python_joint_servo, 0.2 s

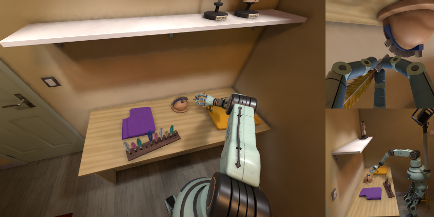R joints 49 80 54 -90 -68 -11, 603 -381 114, 84 42 -35, -20 83 53, 9, tips 0 -13 146, 10 6 146, -11 7 146. Torso joints 304. Base. Camera 42 179 834, 60 -26 -76, -40 -92 0
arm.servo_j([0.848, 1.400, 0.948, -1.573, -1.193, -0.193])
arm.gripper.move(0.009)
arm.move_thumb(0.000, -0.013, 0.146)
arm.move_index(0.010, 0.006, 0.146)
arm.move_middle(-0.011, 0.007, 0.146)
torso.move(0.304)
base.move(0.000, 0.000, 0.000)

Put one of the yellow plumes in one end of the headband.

arm.servo_j([0.847, 1.402, 0.943, -1.573, -1.192, -0.190])
arm.gripper.move(0.000)
arm.move_thumb(-0.001, -0.004, 0.142)
arm.move_index(0.009, 0.005, 0.145)
arm.move_middle(-0.003, -0.003, 0.140)
